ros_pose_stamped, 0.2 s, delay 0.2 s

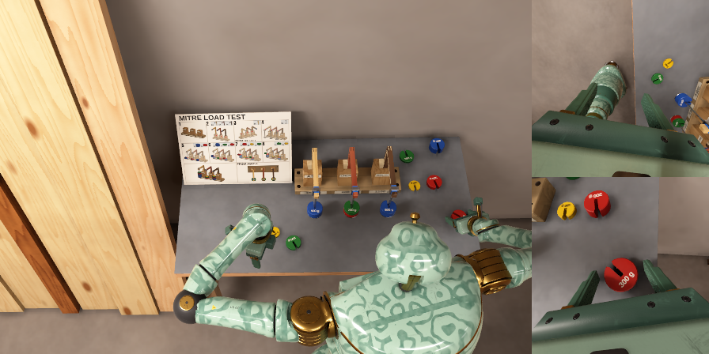R 384 -446 20, 64 1 -77, 2 -100 1, 78. L 333 301 310, -6 0 -100, 83 -56 -5, 78. Base. Camera -320 385 1961, 48 -9 -87, -26 -96 -5
right_pose: {position: {x: 0.3841, y: -0.4457, z: 0.0196}, orientation: {x: 0.940, y: 0.013, z: 0.341, w: 0.001}}
right_gripper: {position: 0.0783}
left_pose: {position: {x: 0.3325, y: 0.3008, z: 0.3103}, orientation: {x: -0.883, y: -0.468, z: 0.028, w: 0.015}}
left_gripper: {position: 0.0780}
base: {forward: 0.0000, left: 0.0000, turn_left: 0.000}

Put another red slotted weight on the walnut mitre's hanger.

right_pose: {position: {x: 0.3838, y: -0.4457, z: 0.0195}, orientation: {x: 0.940, y: 0.013, z: 0.341, w: 0.001}}
right_gripper: {position: 0.0269}
left_pose: {position: {x: 0.3325, y: 0.3009, z: 0.3103}, orientation: {x: -0.883, y: -0.468, z: 0.028, w: 0.015}}
